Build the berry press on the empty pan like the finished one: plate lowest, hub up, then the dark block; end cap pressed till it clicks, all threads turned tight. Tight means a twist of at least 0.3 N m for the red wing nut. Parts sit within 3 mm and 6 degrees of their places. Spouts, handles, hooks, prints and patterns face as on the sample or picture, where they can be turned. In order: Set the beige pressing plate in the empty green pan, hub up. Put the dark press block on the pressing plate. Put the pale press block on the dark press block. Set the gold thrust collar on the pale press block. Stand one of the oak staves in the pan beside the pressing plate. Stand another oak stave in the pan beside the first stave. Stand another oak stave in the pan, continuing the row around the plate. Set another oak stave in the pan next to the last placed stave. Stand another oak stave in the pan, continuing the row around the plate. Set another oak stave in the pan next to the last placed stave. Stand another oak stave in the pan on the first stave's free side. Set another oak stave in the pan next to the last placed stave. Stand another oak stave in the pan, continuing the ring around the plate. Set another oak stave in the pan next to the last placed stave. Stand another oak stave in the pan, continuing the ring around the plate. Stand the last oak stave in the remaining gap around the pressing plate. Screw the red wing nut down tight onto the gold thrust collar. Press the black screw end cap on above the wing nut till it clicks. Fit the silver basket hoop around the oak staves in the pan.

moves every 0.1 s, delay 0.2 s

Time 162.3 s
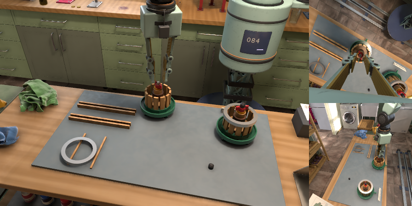C538 R504624452500600500598500520033e543434489

R527516455500491500500
R528517454500492500500
R528518454499492500500
R528518454499492499500
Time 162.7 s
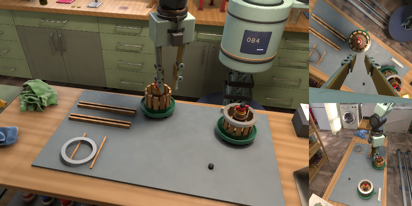C538 R513626436500600501595500531037e549438478

R527518454498491499500
R528518454498491499500
R528517454498492500500
R528518453498492500500
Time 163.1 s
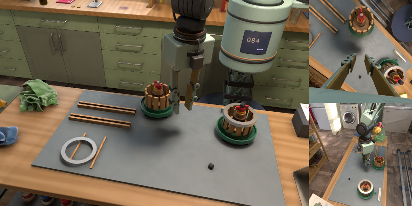C538 R524634417500600502591499542037e556446464

R528518454498492500500
R528518455498491499500
R526520455498491499500
R520527464498492500500
